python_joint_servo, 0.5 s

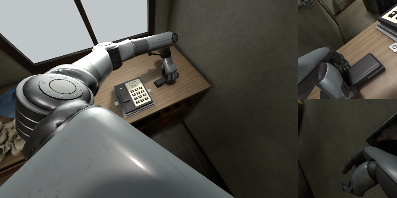R joints -43 37 49 135 69 -75 -9, 300 -520 193, 0 0 -100, 100 0 0, 7, tips 17 30 124, 25 63 125, 6 44 75, -13 40 67. L joints 52 43 -52 59 105 -85 -98, 588 227 33, 0 0 -100, 42 91 0, 39, tips 17 -19 123, 26 -75 125, 6 -75 124, -15 -74 121. Torso joints 691. Base. Head 34 60. Camera 105 38 629, 41 28 -87, 56 -83 0
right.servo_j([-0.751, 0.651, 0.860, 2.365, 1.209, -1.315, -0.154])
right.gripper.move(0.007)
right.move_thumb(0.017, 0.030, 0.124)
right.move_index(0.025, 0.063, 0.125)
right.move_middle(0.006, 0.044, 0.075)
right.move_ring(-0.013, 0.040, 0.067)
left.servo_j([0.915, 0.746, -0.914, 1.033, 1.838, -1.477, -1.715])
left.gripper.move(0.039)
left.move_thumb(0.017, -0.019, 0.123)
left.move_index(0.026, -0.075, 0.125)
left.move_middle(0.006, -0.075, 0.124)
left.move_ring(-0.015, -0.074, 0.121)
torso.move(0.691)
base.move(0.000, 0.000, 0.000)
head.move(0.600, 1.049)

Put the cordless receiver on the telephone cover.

right.servo_j([-0.752, 0.649, 0.861, 2.365, 1.210, -1.315, -0.156])
right.gripper.move(0.008)
right.move_index(0.025, 0.064, 0.125)
right.move_ring(-0.013, 0.040, 0.066)
left.servo_j([0.923, 0.809, -0.885, 1.138, 1.856, -1.512, -1.648])
left.gripper.move(0.024)
left.move_thumb(0.019, -0.045, 0.117)
left.move_index(0.025, -0.060, 0.122)
left.move_middle(0.006, -0.066, 0.122)
left.move_ring(-0.015, -0.070, 0.120)
